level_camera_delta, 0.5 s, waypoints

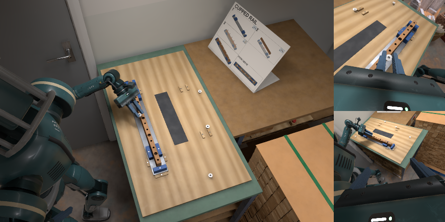R -228 869 226, 38 61 70, 88 0 -48, 110. L -126 1138 788, 58 63 -52, -67 0 -74, 17. Base. Camera 1248, 0 82 58, 100 0 0

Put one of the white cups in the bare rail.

R500500500 L525506498500498500493 B500500500
